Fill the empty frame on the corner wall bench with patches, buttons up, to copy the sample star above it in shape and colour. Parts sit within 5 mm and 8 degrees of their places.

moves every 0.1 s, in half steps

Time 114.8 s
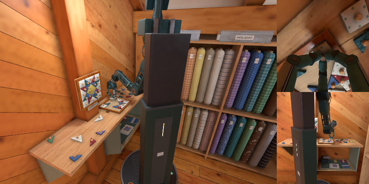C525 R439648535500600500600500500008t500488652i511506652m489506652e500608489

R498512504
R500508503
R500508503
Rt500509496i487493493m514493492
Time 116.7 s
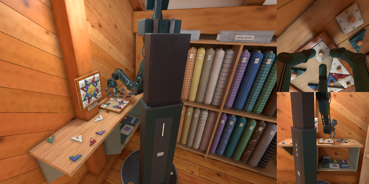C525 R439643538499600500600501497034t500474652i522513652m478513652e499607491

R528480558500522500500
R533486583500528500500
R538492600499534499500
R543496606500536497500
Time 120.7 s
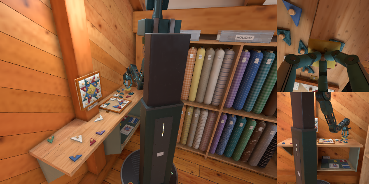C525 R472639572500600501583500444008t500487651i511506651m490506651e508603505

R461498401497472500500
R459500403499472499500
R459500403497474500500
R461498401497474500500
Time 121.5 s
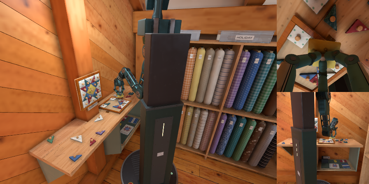C525 R456639530500600501598500480008t500487651i511506651m490506651e509612482

R465508406497474500500
R468510416497476500500
R473510430499480501500
R482508449499488501500
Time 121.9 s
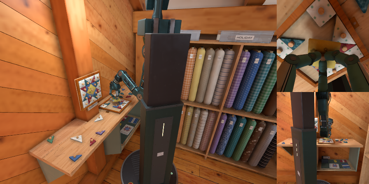C525 R449641514500600500600500496008t500487651i511506651m490506651e511613475

R489504470499492501500
R495502486
R499500496
hold
hold
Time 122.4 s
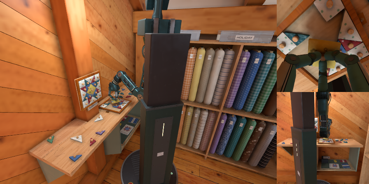C525 R448641511500600500600500499008t500487651i511506651m490506651e512613473

R499518501
R497534500500498500500
R497536500
R500528500
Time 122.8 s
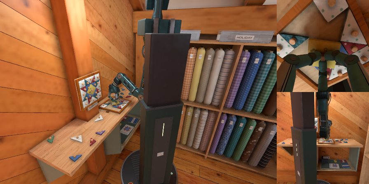C525 R448646511500600500600500499008t500487651i511506651m490506651e513614472

R501520499
R501512499
R501508499
R501508499
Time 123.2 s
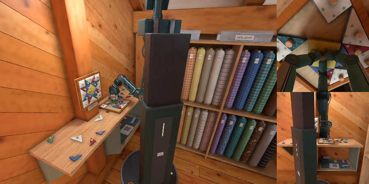C525 R448649510500600500600500499008t500487651i511506651m490506651e514614471

hold
hold
Rt500507496i489494494m510494494
R500500500500502500500t500502499i496498498m504498498
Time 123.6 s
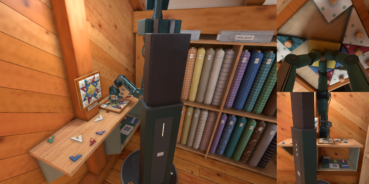C525 R448650510500600500600500499008t500487650i511506651m490506651e515614471

Rt500499500i501500500m499500500
R500500500500498500500t500499500i501501500m499501500
R500498500t500498500i502501500m498501500
R499496501t500498500i502501500m498501500
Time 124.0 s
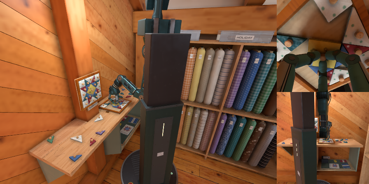C525 R448650510500600500600500500013t500485651i513508651m488507651e515614471

R499484501t500494500i505503500m494503500
R501472501t500492501i508504501m492505501
R505466509t500492501i507504501m492505501
R510466518t500495501i505503501
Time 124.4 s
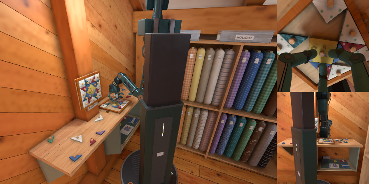C525 R449645511500600500600500500028t500477652i519511652m481511652e513614472

R519472534496498501500m497502501
R529482551494496502500
R542488569491496502500
R549490582491496502500t500499500
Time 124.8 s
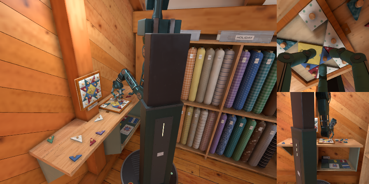C525 R456640523498600495600503502033t500475652i521512652m478513653e511613478

R554494588493496504500
R554500588493494504500
R556508587490494504500
R554512586490496504500
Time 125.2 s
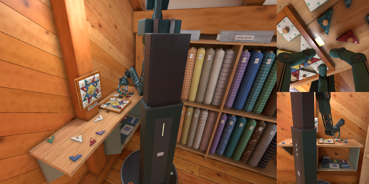C525 R467641541495599488600506506034t500474652i522512652m478513653e511610491

R549514574493496504500
R540512561496496504500
R527508543i501500500
R518504527499498501500
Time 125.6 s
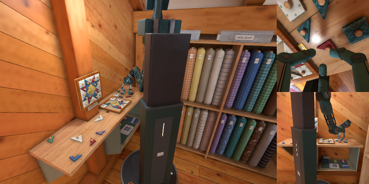C525 R475643553492599485599509508034t500474652i522513652m478513653e513606501

R509502513
hold
R500500500
hold
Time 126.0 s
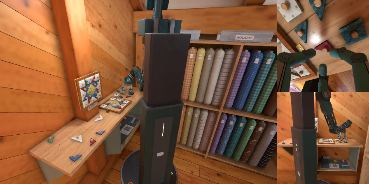C525 R476643554492598484599509508034t500474652i522513652m478513653e513605502

R500504497t500502500i498499500m503499500
R500524497t500507500i493496500m507496500
R501544499t500511500i490494500m511494500
R500544500t500511500i490494500
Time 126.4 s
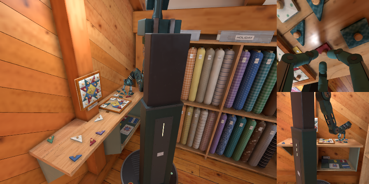C525 R476649553492598484599509508018t500482652i515509652m485509653e513606501

R500532500t500504500i496498500
R500518500t500502500i499499500m501499499
R501512499t500503498i496498498m506496497
Rt500509496i490494495m513493493
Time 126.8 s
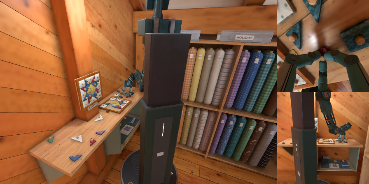C525 R476652554492599485599509508010t500486652i510506651m488507652e514606501

R500508497499500499500t500513493i485491491m519489489
hold
R500502497m517490489
R500492497
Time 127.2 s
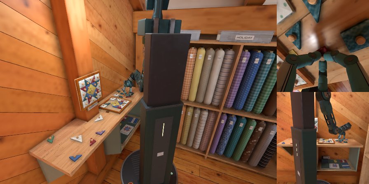C525 R476652553493599484599508508007t500487651i509505650m489506652e513606501

R499478496
R493462493t500510496i489493494m515491492
R485454484500502500500t500508496i491495495m512493493
R472460466
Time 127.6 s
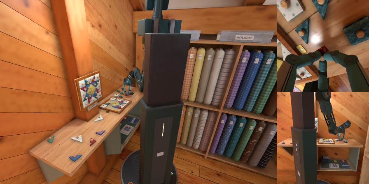C525 R474644551493599485599509507008t500487652i510506651m489506652e513606500

R459472448500502500500t500508496
R445480431500504500500
R436482418
R432486411497504500500
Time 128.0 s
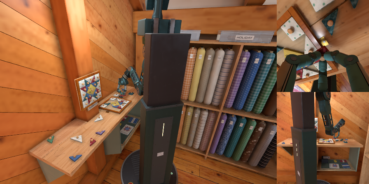C525 R462640536493599485600508505008t500487652i510506651m489506652e510609492

R431492409
R431496409500504500500
R432498408500504500500
R432502408499504501500
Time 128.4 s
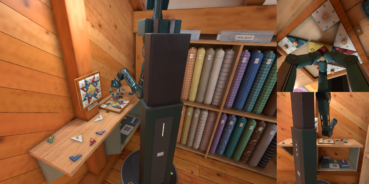C525 R447639517493599485600507502008t500487652i510506651m489506652e508612482

R435506411500504503500
R444510421500504503500t500509496i489494494m514492492
R453508435499504501500t500511495i487493493m516491491
R467506454t500512494i486492492m517490489
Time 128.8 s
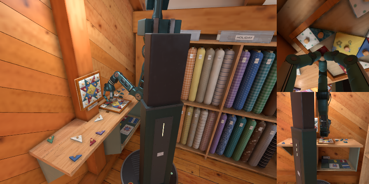C525 R436641501492599485600508500008t500487652i510506651m489506652e507613476

R479504470t500508496i491495495m512493493
R491504487
hold
R500500500
hold
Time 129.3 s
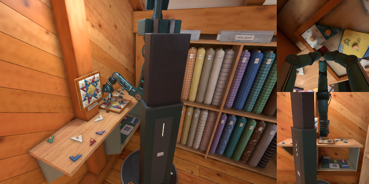C525 R434641498492598485600508499008t500487652i510506651m489506652e507613475

R500502500501502501500
R503516503
R505530503500502500500
R505532503
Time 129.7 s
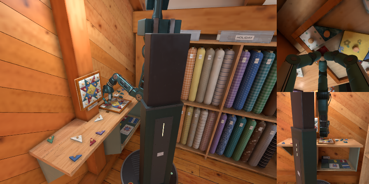C525 R434644499491598485600509498008t500487652i510506651m489506652e509613474

R501528501500502500500
R499520501
R497514500
R497508500
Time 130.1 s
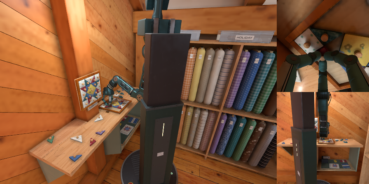C525 R434649499491598485600509497008t500487652i510506651m489506652e510613473

R500508500
hold
hold
Rt500507497i493496496m510494494
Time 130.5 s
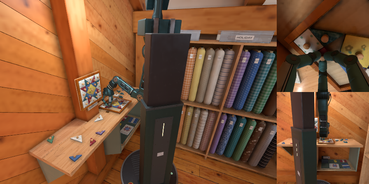C525 R434650499491598485600509497008t500487652i510506651m489506652e510613473

R500498500500502500500t500502499i497499499m504498498
Rt500499500i501500500m499500500
R500498500500498500500t500499500m499501500
R500494500t500498500i502501500m499501500
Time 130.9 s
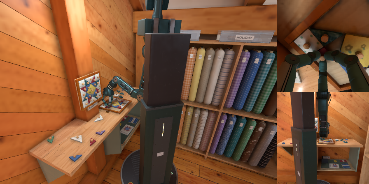C525 R434649499491598485600509497011t500485652i511506651m487507653e510613473

R500490500t500498500i502501500m498501500
R500480500t500494500i506503500m494503500
R501472501t500491500i509505501m491505500
R508466501i509505501
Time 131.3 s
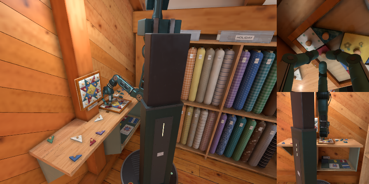C525 R434646499491599485600509498022t500479652i516509651m483510653e509613473

R523466499501498501500
R543474494503494503500t500498500
R561484484503492503500
R568488459505488503500
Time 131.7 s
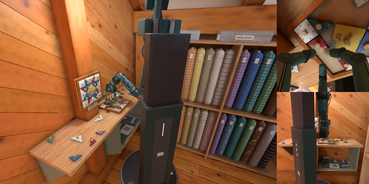C525 R442640498490599487599511501034t500474652i522512652m478513653e514614471

R564490430507482505500
R543494406510476505500
R521496394510474505500
R504500390508474503500
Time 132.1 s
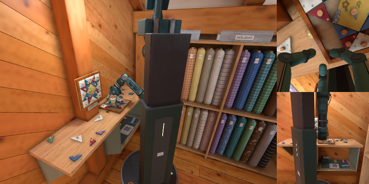C525 R452638480487599492597514517034t500474652i522513652m478513653e528614462

R496502389508474503500
R484502391508474503500
R476502391505474503500
R466504392505474503500
